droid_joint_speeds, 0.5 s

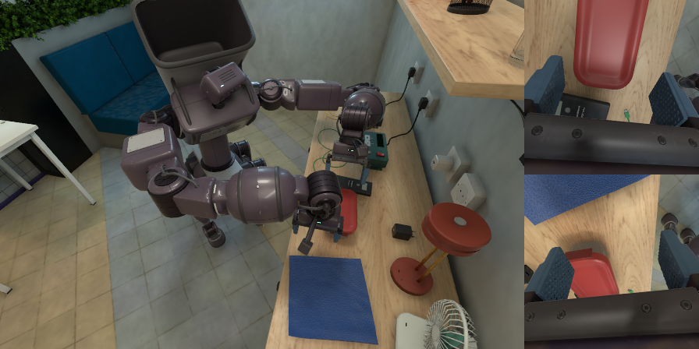R joints 136 38 -76 67 97 -94 -75, 827 36 120, -5 5 -100, -71 -70 0, 94. L joints 99 82 -36 117 -92 79 14, 738 212 152, 33 -33 -88, -70 -71 0, 94. Torso joints 43. Camera 1080 -229 683, -64 31 -70, 48 87 -6

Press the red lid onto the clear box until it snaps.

done
